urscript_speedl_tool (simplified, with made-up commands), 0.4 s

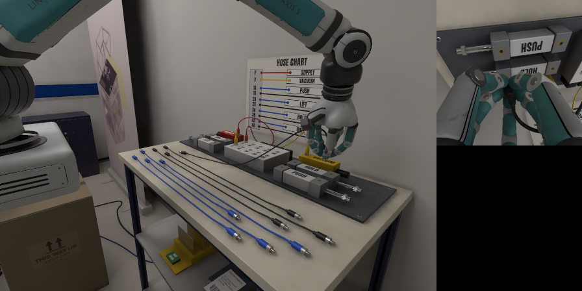R 275 195 561, 10 95 28, 32 -30 90, 6, tips 0 -16 144, 11 -3 146, 5 7 145, -5 7 144, -11 -3 146. Base. Camera 324, 0 30 95, 100 1 0

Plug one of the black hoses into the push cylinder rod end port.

speedl(in_tool([0.009, -0.019, 0.032, -0.02, -0.02, 0.02]), a=5)
rq_move(231)
set_thumb([0.000, 0.000, 0.000])
set_index([0.000, 0.000, 0.000])
set_middle([0.000, 0.000, 0.000])
set_ring([0.000, 0.000, 0.000])
set_little([0.000, 0.000, 0.000])
set_base([0.000, 0.000, 0.000])
